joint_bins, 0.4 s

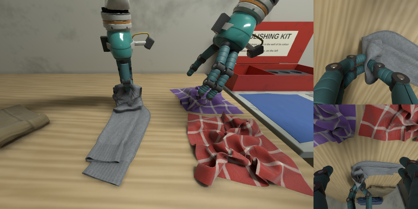R joints 62 49 -39 96 90 -84 -129, 483 -109 949, 0 47 -88, -100 0 0, 125, tips 0 -72 146, 12 71 146, -12 71 147. L joints 117 38 -119 89 -73 53 -100, 525 92 916, 16 4 -99, -95 -25 -17, 1, tips 0 11 147, 12 -7 148, -12 -7 148. Torso joints 480. Base. Head 0 33. Camera 197 0 1055, 84 0 -54, 0 -100 0

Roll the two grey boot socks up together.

128 128 128 128 128 128 128 253 128 128 128 128 128 128 128 128 128 125 125 130 109 141 137 118 0 128 128 128 128 128 128 128 128 128 128 128 128 128 128 128
